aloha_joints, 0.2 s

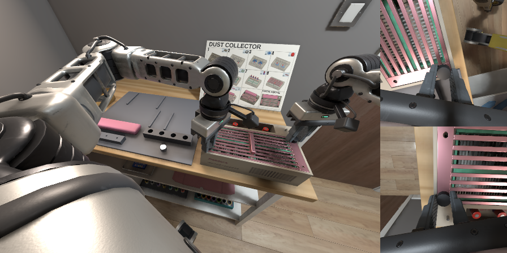R joints 91 14 -88 69 -90 92 -164, 526 -50 913, 0 0 -100, -62 78 0, 23. L joints 93 49 -89 128 94 -91 164, 334 155 912, 0 0 -100, -100 9 0, 23. Torso joints 347. Base. Head 37 44. Camera 105 50 1225, 57 44 -69, 61 -79 0
[1.632, 0.856, -1.562, 2.234, 1.636, -1.589, 2.857, 0.21, 1.595, 0.242, -1.540, 1.199, -1.565, 1.613, -2.854, 0.21, 0.347, 0.000, 0.000, 0.000, 0.653, 0.766]

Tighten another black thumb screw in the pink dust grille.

[1.613, 0.852, -1.541, 2.230, 1.631, -1.602, 2.402, 0.16, 1.595, 0.241, -1.540, 1.198, -1.565, 1.614, -2.403, 0.16, 0.347, 0.000, 0.000, 0.000, 0.653, 0.766]
